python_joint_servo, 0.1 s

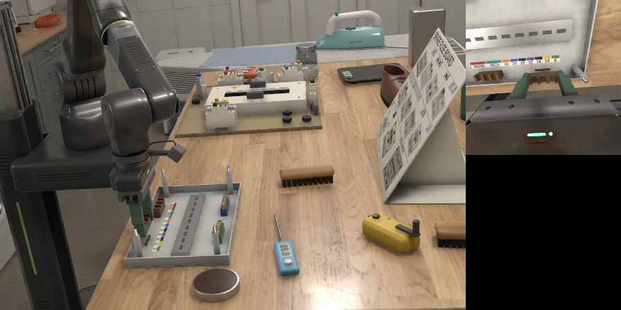R joints 56 52 69 0 58 -57, 335 -529 907, 0 0 -100, 0 -100 0, 53. Torso joints 481. Base. Camera 652 -1546 1460, -12 92 -38, 99 9 -10
arm.servo_j([0.983, 0.915, 1.207, 0.004, 1.019, -0.989])
arm.gripper.move(0.053)
torso.move(0.481)
base.move(0.000, 0.000, 0.000)

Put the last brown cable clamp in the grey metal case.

arm.servo_j([0.983, 0.931, 1.212, 0.005, 0.995, -0.989])
arm.gripper.move(0.043)
